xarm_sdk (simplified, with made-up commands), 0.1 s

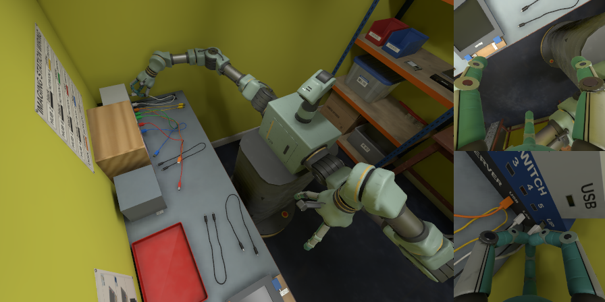R 550 -690 892, 64 -10 -76, 25 -91 34, 0, tips 0 -9 133, 5 3 131, -8 6 134. L 270 334 1126, 0 0 -100, 0 -100 0, 142, tips 0 82 147, 71 -41 147, -71 -41 147. Base. Camera 630 328 1714, -34 -45 -82, -86 49 9
right.set_servo_cartesian([550.4, -690.3, 891.6, 156.0, -33.9, 29.5])
right.set_gripper_position(3)
right.move_thumb(0.0, -8.5, 133.4)
right.move_index(5.2, 3.4, 130.8)
right.move_middle(-7.7, 6.4, 133.9)
left.set_servo_cartesian([270.3, 333.8, 1125.7, -179.8, 0.0, 0.0])
left.set_gripper_position(850)
left.move_thumb(0.0, 82.0, 146.6)
left.move_index(71.1, -41.1, 146.5)
left.move_middle(-71.1, -41.0, 146.5)
base.move(0.0, 0.0, 0.0)

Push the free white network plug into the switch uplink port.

right.set_servo_cartesian([553.3, -691.8, 889.7, 156.0, -33.7, 29.7])
right.set_gripper_position(0)
right.move_thumb(0.0, 0.5, 126.4)
right.move_index(-2.8, -1.6, 124.8)
right.move_middle(3.3, -2.6, 123.9)
left.set_servo_cartesian([270.0, 333.5, 1125.9, -179.8, -0.1, 0.0])
base.move(-0.1, 0.0, 0.0)
